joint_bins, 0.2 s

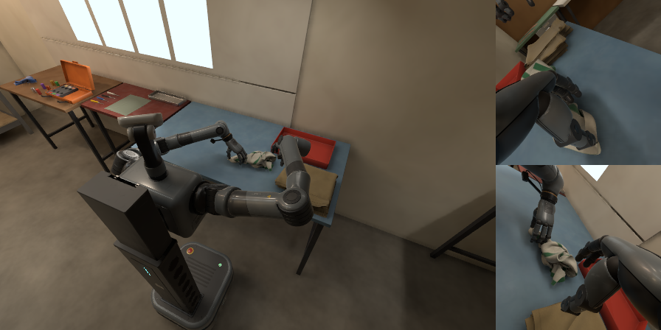R joints 51 115 -48 121 133 -40 -30, 517 -323 192, 13 12 -98, 72 67 18, 72, tips 17 3 123, 28 91 124, 6 91 124, -17 91 121. L joints 57 29 -48 87 86 -74 -41, 565 -47 29, 0 -1 -100, 13 99 -1, 70, tips 17 -3 124, 27 -90 125, 6 -90 125, -16 -90 121. Torso joints 556. Base. Camera -324 -508 965, 66 28 -70, 40 -92 1

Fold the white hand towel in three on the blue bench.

128 128 128 128 128 128 128 192 128 128 128 128 128 128 128 128 128 128 128 128 129 128 128 128 128 127 128 185 128 128 128 128 128 128 128 128 128 128 129 128 128 128 128 128
